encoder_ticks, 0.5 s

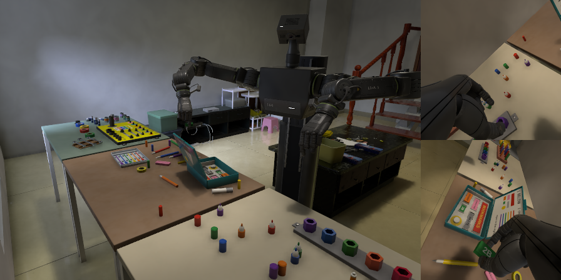R joints 120 62 -123 103 114 -56 -20, 496 -260 192, -15 -11 -98, 60 78 -18, 7, tips 14 26 104, 14 54 105, 6 37 53, -9 36 47, -18 35 43. L joints 115 70 -113 105 81 -54 28, 550 329 217, 1 1 -100, -98 18 -1, 19, tips 12 -17 104, 13 -61 105, 5 -37 62, -8 -34 55, -18 -32 50. Torso joints 655. Base. Camera 1346 654 517, -70 -64 -31, -68 74 0
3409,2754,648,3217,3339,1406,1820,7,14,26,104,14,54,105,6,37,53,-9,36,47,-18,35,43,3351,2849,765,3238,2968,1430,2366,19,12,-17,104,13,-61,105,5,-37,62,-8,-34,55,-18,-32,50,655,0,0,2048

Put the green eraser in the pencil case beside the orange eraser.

3317,2491,633,3294,2953,1489,2779,0,15,36,101,15,44,102,6,37,52,-9,36,47,-18,34,44,3351,2850,765,3239,2968,1431,2367,19,12,-18,104,13,-61,105,5,-37,62,-8,-34,55,-17,-32,49,655,0,0,2048
